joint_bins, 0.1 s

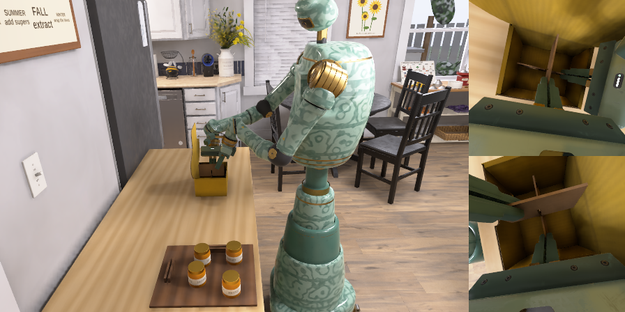R joints 40 9 -46 57 82 -83 -45, 484 -41 918, -2 47 -88, 100 6 1, 2. L joints 26 0 -50 87 33 -106 -92, 451 7 969, 42 2 -91, 8 -100 2, 2. Torso joints 515. Base. Camera 238 1350 1597, 9 -91 -39, -100 -9 -3

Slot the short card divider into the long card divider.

128 128 128 128 128 128 128 0 128 129 126 124 126 134 127 1 128 128 128 128
